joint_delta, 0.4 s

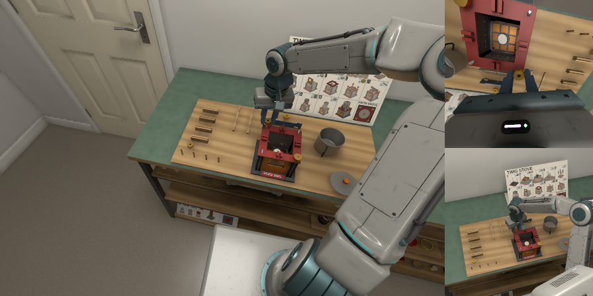R joints 32 38 62 108 -40 59 -145, 521 111 165, 0 0 -100, -21 98 0, 24. Torso joints 528. Camera -5 164 709, 57 11 -81, 19 -98 0

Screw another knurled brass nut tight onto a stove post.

R494507491505491489506490
